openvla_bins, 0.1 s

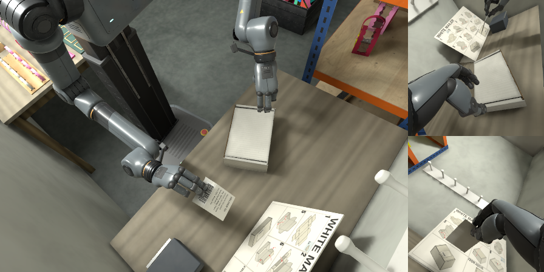R -8 147 706, 84 54 8, 25 -25 -93, 0, tips 17 42 122, 24 54 124, 6 54 124, -14 42 57. L 190 -120 866, 13 47 87, -9 -87 49, 51, tips 17 -13 124, 27 -80 125, 6 -80 124, -13 -40 66. Base. Camera 869, -15 -47 -87

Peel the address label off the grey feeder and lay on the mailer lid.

134 123 129 128 127 127 0 128 128 128 128 128 128 128 128 128 128 128 128 128 128 128 128 128 128 134 128 128 128 128 128 128 128 128 128 128 128 128 128 128 128
